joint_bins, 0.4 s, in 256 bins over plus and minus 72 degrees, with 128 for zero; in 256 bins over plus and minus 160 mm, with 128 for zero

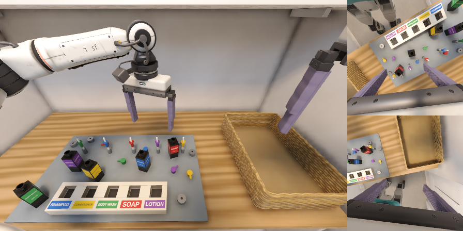R joints 140 36 -111 96 -50 97 -125, 405 -173 392, 0 0 -100, 0 -100 0, 128. L joints 107 46 -92 98 -76 98 -127, 464 223 261, 0 0 -100, 0 100 0, 128. Torso joints 399. Base. Head 20 37. Camera 152 30 562, 75 27 -60, 34 -94 0

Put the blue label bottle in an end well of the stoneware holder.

128 128 128 128 128 128 128 255 123 139 126 139 123 123 129 175 128 128 128 128 128 128
